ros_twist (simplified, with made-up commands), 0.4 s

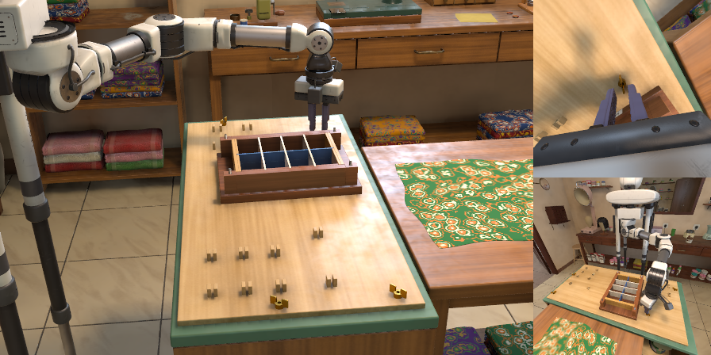R 809 272 63, 0 0 -100, 91 -42 0, 20. Base. Camera 572 -1279 743, 6 88 -46, 100 -8 -2

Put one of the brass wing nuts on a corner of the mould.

twist: {linear: {x: -0.002, y: 0.000, z: -0.059}, angular: {x: 0.00, y: 0.00, z: 0.01}}
gripper: {position: 0.020}
cmd_vel: {linear: {x: 0.000, y: 0.000}, angular: {z: 0.000}}
